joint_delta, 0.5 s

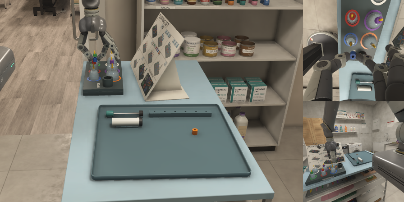R joints -76 34 -38 108 13 53 6, 431 369 145, 3 -1 -100, 100 7 3, 12, tips 0 -20 175, 30 95 177, 0 15 177, -30 95 176. Torso joints 834. Base. Camera 546 -1118 703, 8 88 -46, 100 -7 3

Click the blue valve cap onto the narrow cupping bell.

R493520513488514491518488t500515494i500500500m500477490r500500500 B500500500
